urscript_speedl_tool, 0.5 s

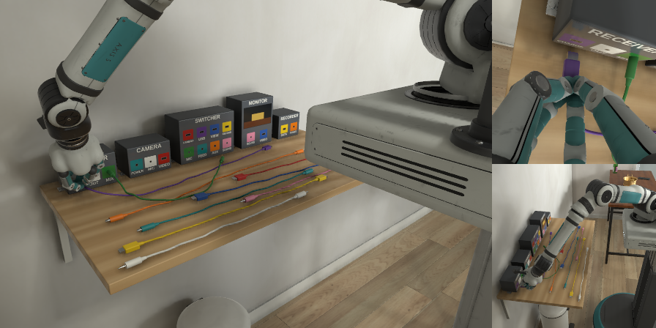R -368 362 778, -19 83 52, 98 18 7, 0, tips 0 -9 146, 6 -3 149, 8 7 147, -1 4 149, -10 -4 147. Base. Camera 1336, 0 38 93, 100 -1 0

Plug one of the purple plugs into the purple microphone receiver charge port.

speedl(in_tool([0.000, -0.001, 0.002, 0.03, 0.02, 0.04]), a=5)
rq_move(184)
set_thumb([0.000, 0.000, 0.000])
set_index([0.000, 0.000, 0.000])
set_middle([0.000, 0.000, 0.000])
set_ring([0.000, 0.000, 0.000])
set_little([0.000, 0.000, 0.000])
set_base([0.000, 0.000, 0.000])
